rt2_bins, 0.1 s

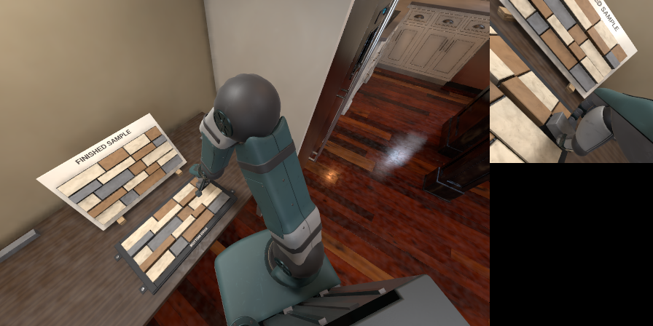R 474 184 877, 7 -10 -99, 85 53 0, 12, tips 16 29 124, 16 66 125, 7 45 63. Base. Camera 10 149 1573, 57 -20 -80, -33 -94 0

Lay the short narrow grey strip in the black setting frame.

0 128 128 125 128 128 128 255 128 128 128 128 128 128 128 128 128 128 128 128
